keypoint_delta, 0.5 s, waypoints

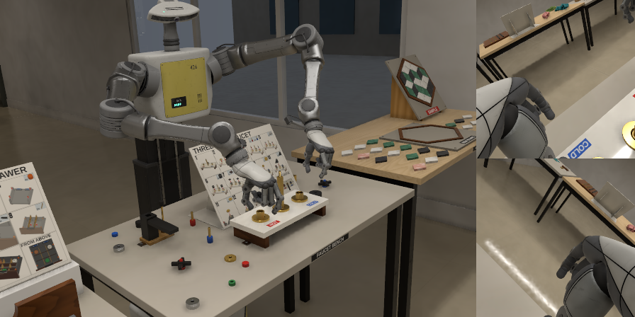R 39 540 1233, 0 100 0, 84 0 -54, 38, tips 13 14 127, 16 88 129, 6 47 80, -11 43 71. L 228 554 1544, -21 97 -13, -51 0 86, 38, tips 13 -14 127, 16 -88 128, 7 -47 80, -11 -43 71. Base. Camera 717, -2 30 95, 100 6 0

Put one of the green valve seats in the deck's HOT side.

R503504496500501501500501501t500500500i500500500m500500500r500500500 L503504496501500497496500504t500500499i500500500m500500500r500500500 B500500500
